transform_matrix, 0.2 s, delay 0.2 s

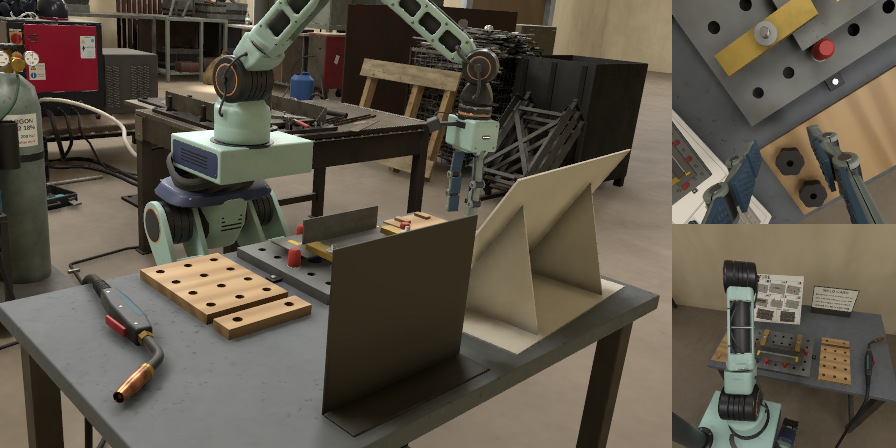R 543 192 108, -1 0 -100, -95 31 1, 54. Base. Camera 1360 -931 488, -69 65 -31, 67 74 7
matrix: -0.308 -0.951 -0.008 0.543 -0.951 0.308 -0.004 0.192 0.006 0.006 -1.000 0.108; gripper: 0.054
base: 0.000 0.000 0.000

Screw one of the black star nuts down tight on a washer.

matrix: 0.135 -0.991 0.001 0.564 -0.991 -0.135 0.004 0.241 -0.004 -0.002 -1.000 0.077
